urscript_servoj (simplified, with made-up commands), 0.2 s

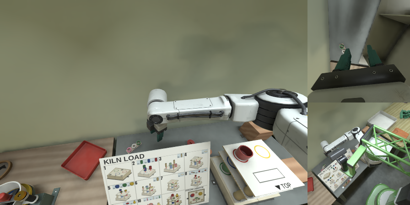R joints 41 77 -105 106 76 -79 -39, 829 53 971, -4 2 -100, -96 -28 3, 48. Torso joints 559. Base. Camera 522 169 1487, 71 -23 -67, -31 -95 0
servoj([0.7239, 1.3484, -1.8322, 1.8512, 1.3259, -1.3836, -0.6745])
rq_move(125)
set_torso([0.559])
set_base([0.000, 0.000, 0.0000])

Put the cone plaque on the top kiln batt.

servoj([0.6291, 1.2757, -1.8394, 1.6970, 1.2966, -1.3189, -0.7544])
set_base([0.000, 0.000, -0.0001])
